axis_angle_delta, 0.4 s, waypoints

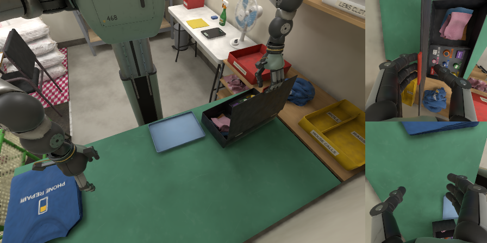R 539 -272 269, -1 0 -100, -100 0 1, 88, tips 0 -54 145, 23 51 147, 0 52 147, -23 52 147. L 435 500 320, 29 -2 -96, -95 -15 -28, 31, tips 0 25 145, 23 -24 147, 0 -24 147, -23 -24 146. Base. Camera 828 -50 820, -55 21 -81, 36 93 0

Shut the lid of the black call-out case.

right position: 0.0 0.0 -0.1; thumb: 0.0 0.0 0.0; index: 0.0 0.0 0.0; middle: 0.0 0.0 0.0; ring: 0.0 0.0 0.0
left position: -3.1 -0.4 -1.0; rotation: -0.62 -0.76 -0.18 4.3; gripper: 3.1; thumb: 0.0 0.0 0.0; ring: 0.0 -0.1 0.0
base: 0.0 0.0 0.0
